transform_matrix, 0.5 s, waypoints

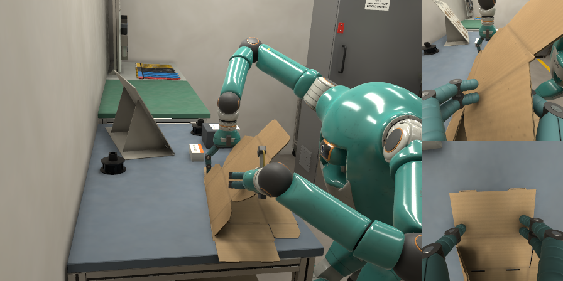R 411 -233 19, -1 0 -100, -99 11 1, 93, tips 0 -56 146, 12 54 147, -12 55 147. L 420 100 120, -9 -90 -42, -99 12 -3, 42, tips 0 30 129, 12 -29 131, -12 -28 130. Base. Camera 749 1094 566, -20 -93 -31, -98 19 5
right matrix: -0.105 -0.994 -0.008 0.411 -0.994 0.105 -0.003 -0.233 0.003 0.008 -1.000 0.019; gripper: 0.093; thumb: 0.000 -0.056 0.146; index: 0.012 0.054 0.147; middle: -0.012 0.055 0.147
left matrix: -0.079 -0.993 -0.091 0.420 -0.410 0.116 -0.905 0.100 0.909 -0.034 -0.416 0.120; gripper: 0.042; thumb: 0.000 0.030 0.129; index: 0.012 -0.029 0.131; middle: -0.012 -0.028 0.130
base: 0.000 0.000 0.000

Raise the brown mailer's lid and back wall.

right matrix: -0.117 -0.993 0.011 0.411 -0.993 0.117 -0.006 -0.234 0.005 -0.012 -1.000 0.002; gripper: 0.090; thumb: 0.000 -0.055 0.146; index: 0.012 0.054 0.148; middle: -0.012 0.051 0.148
left matrix: -0.242 -0.966 -0.096 0.397 -0.415 0.193 -0.889 0.105 0.877 -0.175 -0.447 0.066; gripper: 0.041; middle: -0.012 -0.027 0.131
